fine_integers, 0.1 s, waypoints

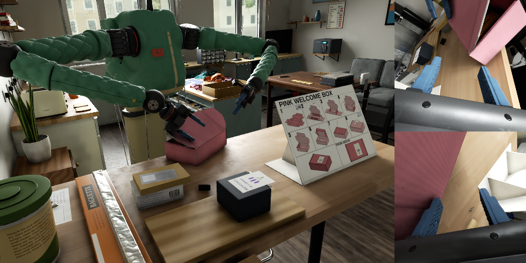R 649 -235 136, 39 65 -66, 30 58 75, 59. L 593 76 151, 18 -92 -34, -49 22 -84, 60. Base. Camera 1420 -914 526, -70 62 -36, 68 73 -5
64908,-23518,13636,6586,25802,11636,5914,59321,7563,15134,7903,-23292,17036,5972,0,0,0

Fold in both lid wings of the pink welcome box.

65147,-23512,13739,6664,25785,11592,5914,58483,7728,15206,8222,-22381,17443,5972,-5,-2,1
